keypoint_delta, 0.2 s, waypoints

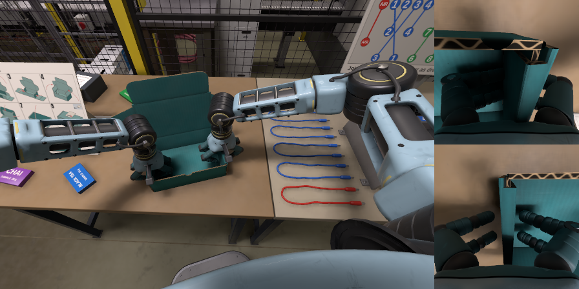R 13 550 342, 0 100 0, -97 0 -25, 32, tips 19 -24 109, 19 24 109, -19 24 109, -19 -23 109. L -212 569 283, -10 99 -2, -96 -11 -27, 3, tips 19 11 106, 19 -8 103, -19 -9 102, -19 10 104. Base. Camera 567, 0 81 58, 100 0 0

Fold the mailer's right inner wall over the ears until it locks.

R500495502495501498503501501t500500500i500500500m500500500r500500500 L489498502513502502522499503t500502500i500498500m500498500r500502500
